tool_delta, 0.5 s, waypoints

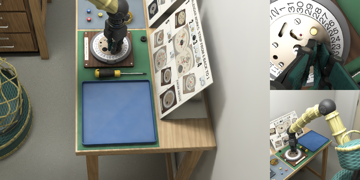R 7 1341 1040, -1 100 -1, 62 0 -79, 8. Camera 1396, 6 85 53, 100 -7 0

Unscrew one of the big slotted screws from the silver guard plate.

R508514500499500388492
